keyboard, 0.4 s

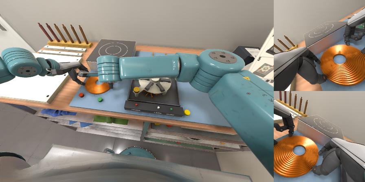R -127 363 311, -26 96 4, 14 0 99, 27, tips 10 18 124, 14 75 125, 7 44 74. L -271 363 330, 27 96 -2, -14 2 -99, 26, tips 11 -19 124, 14 -75 125, 6 -44 74. Base. Camera 391, 0 82 57, 100 0 0

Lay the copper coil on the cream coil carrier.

R> a4 r1 w1 i1 j5 x13 thumb 3 0 0 index 1 -1 0 L> d3 s1 l4 x1 thumb 2 -1 0 index 1 0 0
